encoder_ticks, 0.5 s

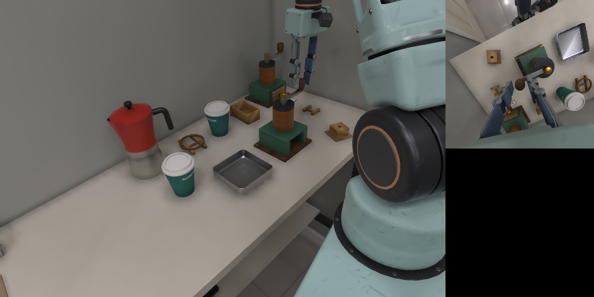R joints 41 31 -16 91 12 62 -40, 351 -403 183, 1 7 -100, 36 93 7, 36. Torso joints 407. Base. Camera 29 334 543, 53 -61 -59, -80 -60 -10
2516,2404,1863,3083,2188,2757,1588,36,407,0,0,2048

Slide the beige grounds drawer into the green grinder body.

2515,2389,1861,3072,2183,2780,1592,44,407,0,0,2048
